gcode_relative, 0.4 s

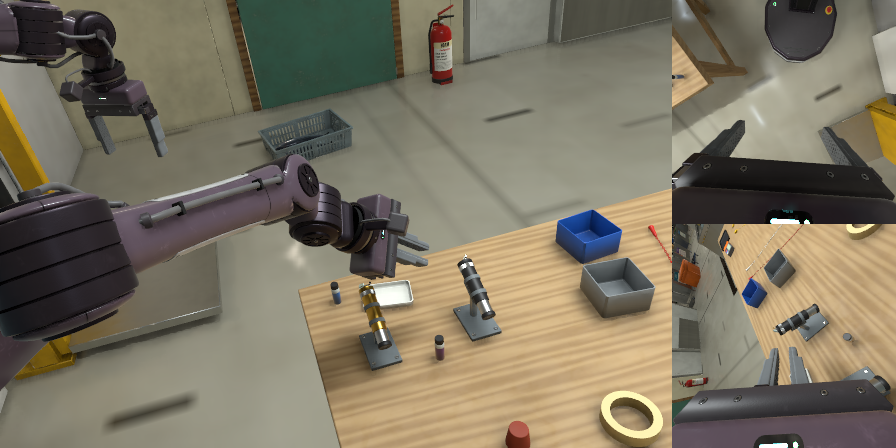R 376 -617 159, 54 -49 -68, -81 -8 -58, 14. L 436 -81 289, 0 0 -100, 0 100 0, 110. Camera -242 -786 677, 74 36 -57, 34 -93 -15

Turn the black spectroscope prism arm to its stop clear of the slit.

T1 G91 G1 X32.8 Y-34.6 Z-23.0 A-20.2 B4.6 C12.0 S13.8
T2 G91 G1 X0.0 Y-0.1 Z0.0
